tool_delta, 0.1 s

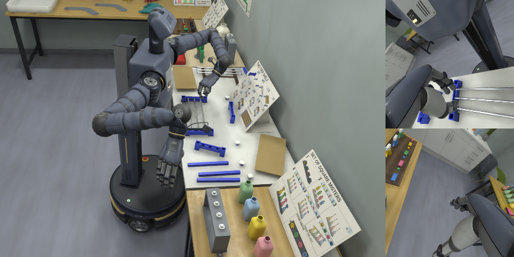R -1 879 807, 0 100 0, -26 0 -97, 96, tips 15 -12 123, 21 106 124, 4 106 125, -13 107 122, -28 104 102. L 143 1020 1553, -2 100 -7, 81 6 58, 19, tips 15 -30 125, 24 -64 126, 6 -64 126, -10 -40 66, -21 -39 60. Base. Camera 1222, 5 63 77, 100 -8 0

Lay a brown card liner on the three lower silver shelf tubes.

R500500500 L470506474501496482501t500501500i500499500l500500500 B500500500
